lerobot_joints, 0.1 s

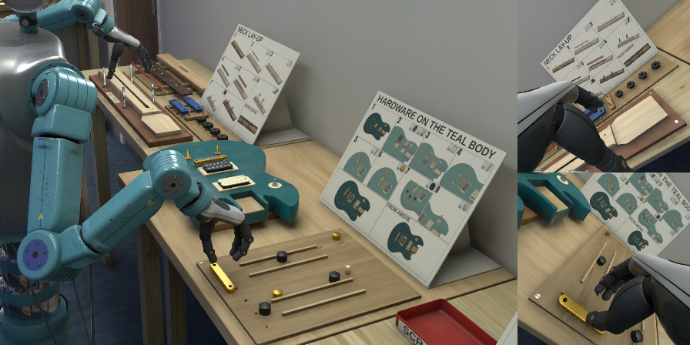R joints -17 25 63 132 57 -95 -12, 269 -504 915, 0 1 -100, 99 -15 0, 29, tips 15 25 125, 24 69 126, 7 69 126. L joints 51 77 -25 137 68 -87 51, 420 318 1049, 0 0 -100, -100 0 0, 96, tips 15 12 123, 21 -106 124, 4 -106 125. Torso joints 287. Base. Camera -294 -1509 1612, 49 77 -41, 85 -53 1
{"right_j1.pos": -17.3, "right_j2.pos": 24.8, "right_j3.pos": 63.0, "right_j4.pos": 131.9, "right_j5.pos": 57.4, "right_j6.pos": -94.9, "right_j7.pos": -12.0, "right_grip.pos": 30, "right_thumb_x.pos": 15.0, "right_thumb_y.pos": 24.7, "right_thumb_z.pos": 124.7, "right_index_x.pos": 23.7, "right_index_y.pos": 69.1, "right_index_z.pos": 125.9, "right_middle_x.pos": 6.7, "right_middle_y.pos": 68.7, "right_middle_z.pos": 125.6, "left_j1.pos": 51.4, "left_j2.pos": 77.4, "left_j3.pos": -25.2, "left_j4.pos": 136.8, "left_j5.pos": 67.7, "left_j6.pos": -86.6, "left_j7.pos": 50.9, "left_grip.pos": 100, "left_thumb_x.pos": 15.2, "left_thumb_y.pos": 12.0, "left_thumb_z.pos": 123.1, "left_index_x.pos": 21.2, "left_index_y.pos": -105.7, "left_index_z.pos": 124.2, "left_middle_x.pos": 4.1, "left_middle_y.pos": -106.2, "left_middle_z.pos": 125.3, "t1.pos": 287.0, "forward.pos": 0.0, "left.pos": 0.0, "turn_left.pos": 0.0}

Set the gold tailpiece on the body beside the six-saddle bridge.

{"right_j1.pos": -18.0, "right_j2.pos": 24.4, "right_j3.pos": 64.0, "right_j4.pos": 129.8, "right_j5.pos": 58.3, "right_j6.pos": -93.7, "right_j7.pos": -14.9, "right_grip.pos": 30, "right_thumb_x.pos": 15.1, "right_thumb_y.pos": 24.7, "right_thumb_z.pos": 124.7, "right_index_x.pos": 23.6, "right_index_y.pos": 69.1, "right_index_z.pos": 125.8, "right_middle_x.pos": 6.7, "right_middle_y.pos": 68.7, "right_middle_z.pos": 125.5, "left_j1.pos": 51.5, "left_j2.pos": 77.4, "left_j3.pos": -25.2, "left_j4.pos": 136.9, "left_j5.pos": 67.7, "left_j6.pos": -86.6, "left_j7.pos": 51.0, "left_grip.pos": 100, "left_thumb_x.pos": 15.2, "left_thumb_y.pos": 12.0, "left_thumb_z.pos": 123.1, "left_index_x.pos": 21.2, "left_index_y.pos": -105.7, "left_index_z.pos": 124.2, "left_middle_x.pos": 4.1, "left_middle_y.pos": -106.2, "left_middle_z.pos": 125.3, "t1.pos": 287.0, "forward.pos": 0.0, "left.pos": 0.0, "turn_left.pos": 0.0}
